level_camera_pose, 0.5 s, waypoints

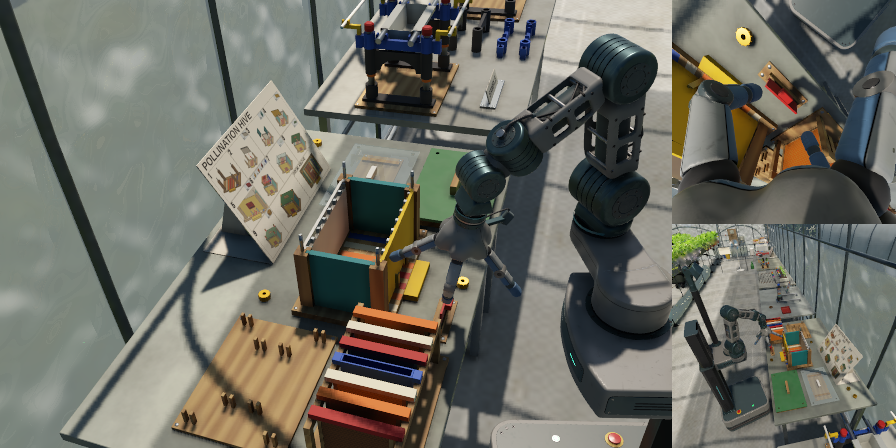R 169 947 986, -14 99 5, -33 0 -94, 82, tips 0 -51 158, 124 0 138, 0 50 158, -124 0 138. Base. Camera 1061, -4 62 78, 100 7 0
R542737496486599505467500406082t500500500i500500500m500500500r500500500 B500500500

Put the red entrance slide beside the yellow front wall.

R542742497483598506466500406044t500523496i498500501m500474495r502500501
